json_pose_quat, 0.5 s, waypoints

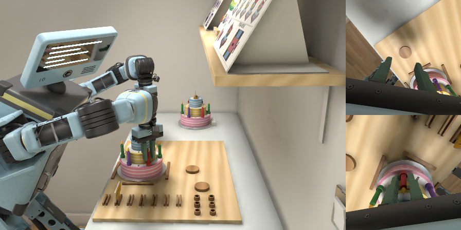R 465 -45 117, 0 0 -100, -76 -65 0, 22. L 421 278 197, 1 0 -100, 71 -71 0, 50. Base. Camera 628 -1207 676, -5 95 -32, 100 5 -2
{"right": {"position": [0.465, -0.045, 0.117], "rotation": [0.000, 0.907, -0.420, 0.000], "gripper": 0.022}, "left": {"position": [0.421, 0.278, 0.197], "rotation": [0.000, 0.923, 0.384, 0.003], "gripper": 0.050}, "base": [0.000, 0.000, 0.000]}

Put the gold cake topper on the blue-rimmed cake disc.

{"right": {"position": [0.456, -0.060, 0.178], "rotation": [-0.001, 0.950, -0.312, -0.001]}, "left": {"rotation": [-0.001, 0.923, 0.384, 0.004]}, "base": [0.000, 0.000, -0.001]}
